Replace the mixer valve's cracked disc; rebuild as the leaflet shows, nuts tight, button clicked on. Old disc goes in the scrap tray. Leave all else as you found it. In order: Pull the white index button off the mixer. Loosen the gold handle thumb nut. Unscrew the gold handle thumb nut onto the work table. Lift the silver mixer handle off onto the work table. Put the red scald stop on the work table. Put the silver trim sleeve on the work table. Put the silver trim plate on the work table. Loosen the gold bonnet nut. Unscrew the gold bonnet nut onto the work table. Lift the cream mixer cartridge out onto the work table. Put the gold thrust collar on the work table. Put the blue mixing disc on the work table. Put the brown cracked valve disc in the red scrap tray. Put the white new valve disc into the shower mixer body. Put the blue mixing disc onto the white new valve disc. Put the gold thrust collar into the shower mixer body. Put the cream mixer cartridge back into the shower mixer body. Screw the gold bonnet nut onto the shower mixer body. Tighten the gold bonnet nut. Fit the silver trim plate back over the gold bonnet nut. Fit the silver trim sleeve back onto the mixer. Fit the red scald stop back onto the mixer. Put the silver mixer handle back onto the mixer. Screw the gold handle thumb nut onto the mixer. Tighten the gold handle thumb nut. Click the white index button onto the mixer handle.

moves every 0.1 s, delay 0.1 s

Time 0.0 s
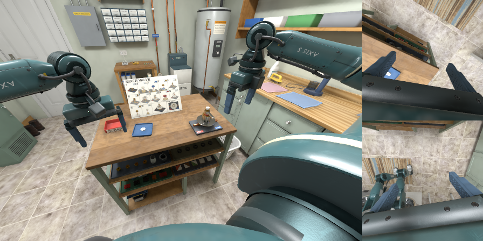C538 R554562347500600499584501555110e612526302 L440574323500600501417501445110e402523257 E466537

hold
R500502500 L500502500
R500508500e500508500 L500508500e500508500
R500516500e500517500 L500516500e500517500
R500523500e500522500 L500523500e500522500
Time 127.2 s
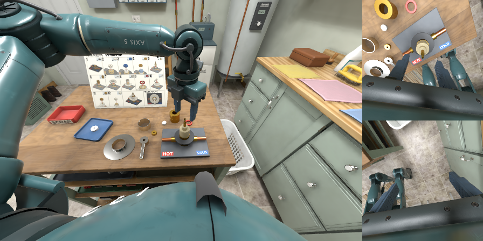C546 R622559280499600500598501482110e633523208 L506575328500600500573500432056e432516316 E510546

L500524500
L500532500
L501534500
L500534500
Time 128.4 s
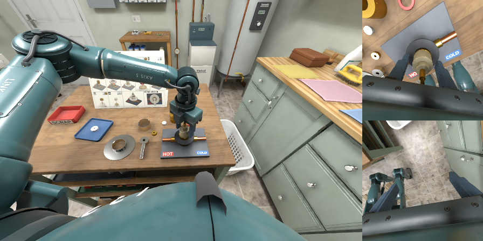C546 R622560280499600500598501482110e633523208 L506598328500600500573500432056e433526319 E510546

L500500500500500500460
L500500500500500500460
L500500500500500500460
hold
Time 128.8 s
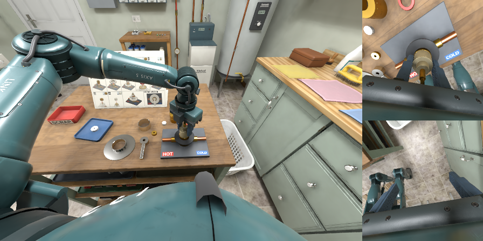C546 R622560280499600500598501482110e633523208 L506598328500600500574500432039e433526319 E510546

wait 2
L500482500
L503466499500501500500
L517468497500505500500
L533482494500510501500
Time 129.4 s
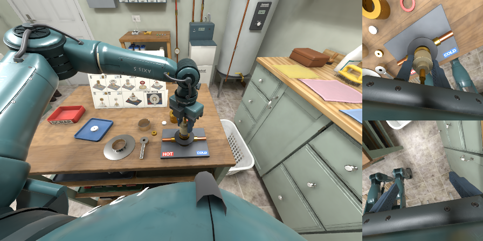C546 R622560280499600500598501482110e633523208 L506591328500600500573500432038e433523318 E510546

L544498492500512501500
L546511491500512500500
L545520491500512499500
L543526491500512499500
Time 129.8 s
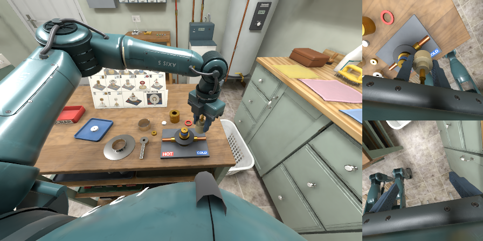C546 R622560280499600500598501482110e633523208 L523589325499600500561500421038e449523319 E510546

L538533492500511499500
L531538494500511499500
L520540497500512499500
L511537498501511499500
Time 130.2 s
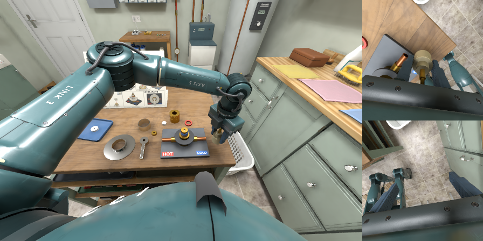C546 R622560280499600500598501482110e633523208 L540602321499600499547500412038e466532318 E510546

L504526499501507500500
L501514500
L500508501
L500507500
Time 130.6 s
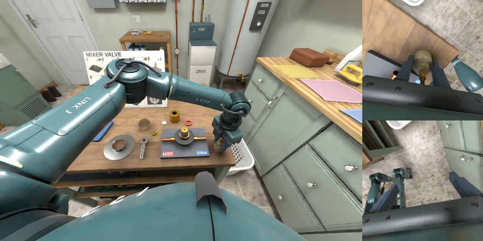C546 R622560280499600500598501482110e633523208 L543614321499600500537500407038e471539318 E510546

L500504499
hold
hold
hold
L500501500500500500518
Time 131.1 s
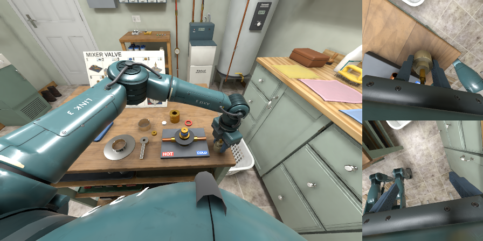C546 R622560280499600500598501482110e633523208 L543615321500600500537500407038e471540318 E510546

hold
hold
hold
L500499499
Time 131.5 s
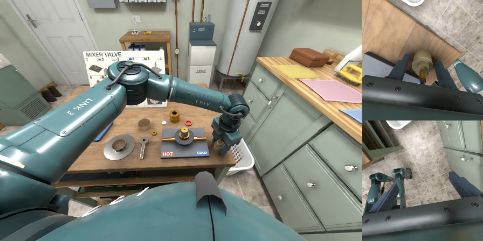C546 R622560280499600500598501482110e633523208 L543615321500600500537500407056e471540318 E510546

hold
hold
hold
L500490500
L500481500
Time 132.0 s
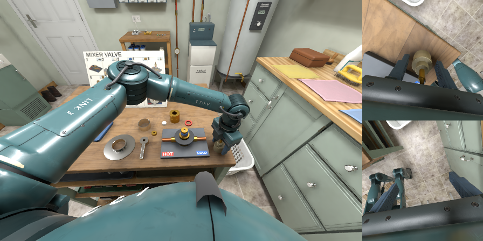C546 R622560280499600500598501482110e633523208 L543615320500600500537500407056e471540318 E510546

L500476501
L498474501500499500488e496483500
L493468501499495500500e490480501
L486464503500491500500e485476501
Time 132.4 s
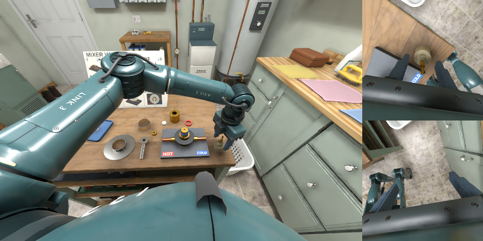C546 R622559280499600500598501482110e633523208 L543605321500600500537500407056e469534318 E510546

L475467506500488500500e473478503
L464473507500488500500
L456482509499488500500
L454490509499488501500
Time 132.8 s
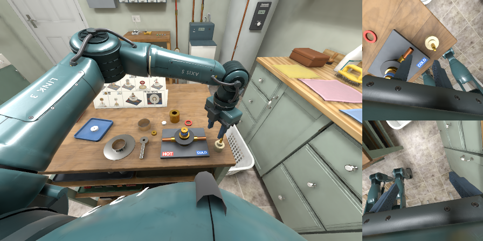C546 R622559280499600500598501482110e633523208 L532591323500600500551500414044e458524319 E510546

L454499509500488501500
L456504508500488500500
L465506507500488500500
L477506505500489501500
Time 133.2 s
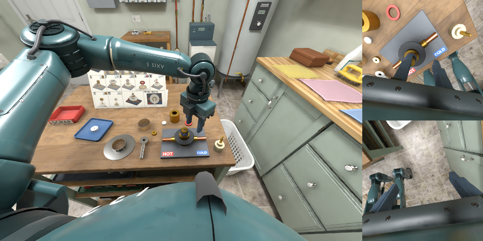C546 R622559280499600500598501482110e633523208 L512589327501600500566500425044e438523319 E510546

L489504502500493501500
hold
hold
hold
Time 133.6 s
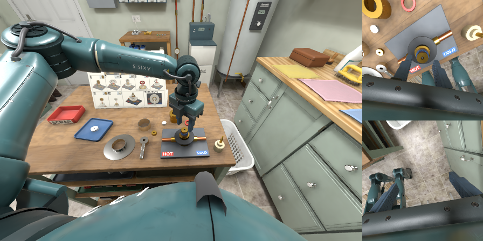C546 R622559280499600500598501482110e633523208 L506591328500600500574500433044e433523318 E510546

L500508500
L499515500
L499514500
L500507500
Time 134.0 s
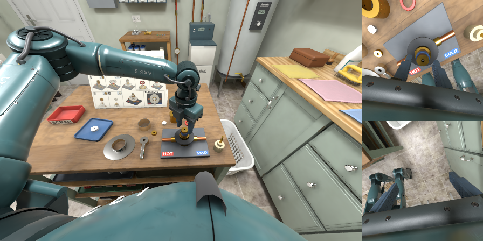C546 R622559280499600500598501482110e633523208 L506595328500600500574500432044e433525319 E510546

hold
L500501500
L500500500500501500460
L500500500500501500460
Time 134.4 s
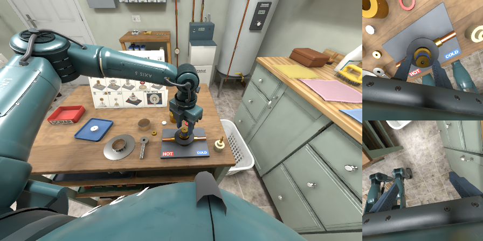C546 R622559280499600500598501482110e633523208 L506596328500600500574500432043e433526319 E510546

L500500500500500500461
hold
hold
hold
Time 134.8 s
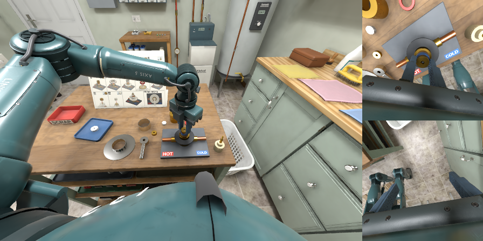C546 R622559280499600500598501482110e633523208 L506596328500600500573500432026e433526319 E510546

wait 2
L500493500
L498486502
L486487514
L474493526
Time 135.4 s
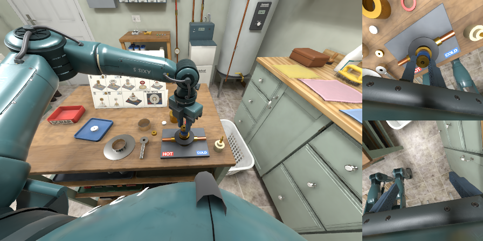C546 R622559280499600500598501482110e633523208 L505593329500600500573500432026e432524319 E510546

L466503533499500500500e475503494
L464511535e479506495
L464516536
L464518535
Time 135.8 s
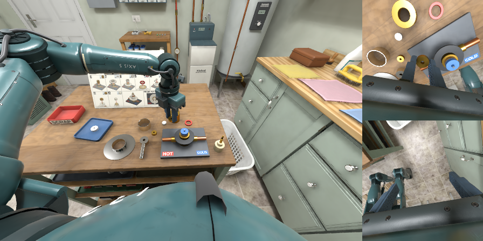C546 R622559280499600500598501482110e633523208 L490595343500600499573500432026e423526316 E510546

L465520534
L466522534
L466525532
L468526531
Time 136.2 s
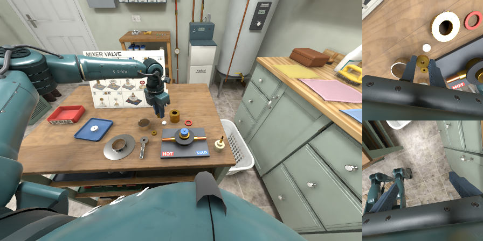C546 R622559280499600500598501482110e633523208 L475604359500600499573500432026e417532315 E510546

L474526525
L482525518
L491518509
L498511503
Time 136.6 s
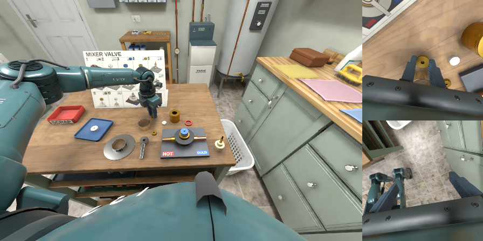C546 R622559280499600500598501482110e633523208 L465615368500600499573500432026e416539315 E510546

L500508500
L500508499
hold
hold
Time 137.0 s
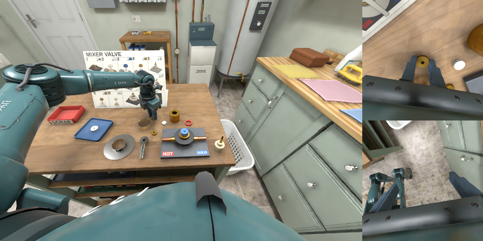C546 R622559280499600500598501482110e633523208 L465618369499600500573500432026e416541316 E510546

hold
L501502500
L501501500500500500518
hold
L500500500
hold
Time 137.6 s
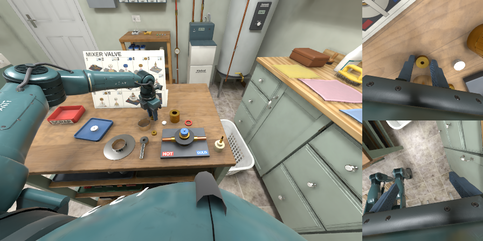C546 R622559280499600500598501482110e633523208 L465618368499600500573500432039e417541316 E510546

L500499500
hold
hold
L500494500
L501487499500500500504
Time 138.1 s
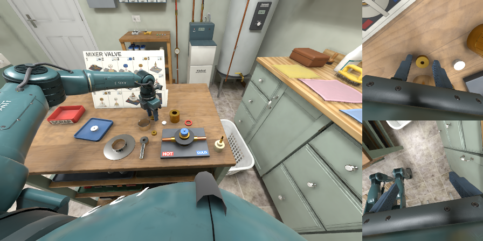C546 R622559280499600500598501482110e633523208 L465618368499600500573500432044e416541316 E510546

L507477493
L515469485e498481498
L522467479e499480498
L526470474e502482499
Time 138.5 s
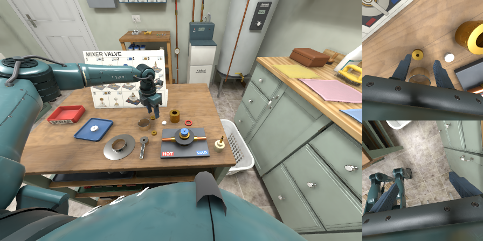C546 R622559280499600500598501482110e633523208 L468608365500600500573500432048e415535315 E510546

L529475472e505484500
L531477470
L533480468
L533483468
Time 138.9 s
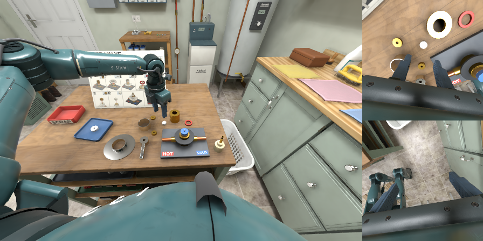C546 R622559280499600500598501482110e633523208 L480597353500600500573501432048e417528315 E510546

L534488467
L534491467
L533495468
L530499471
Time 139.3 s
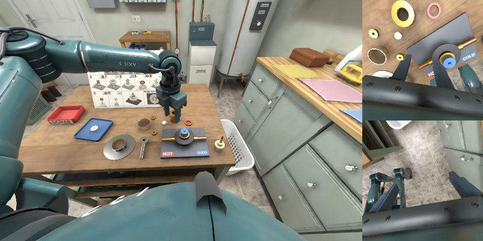C546 R622559280499600500598501482110e633523208 L495591339499600500573501432048e424524317 E510546

L523502478
L515503485
L507502493e508498501
L502501498e502498500
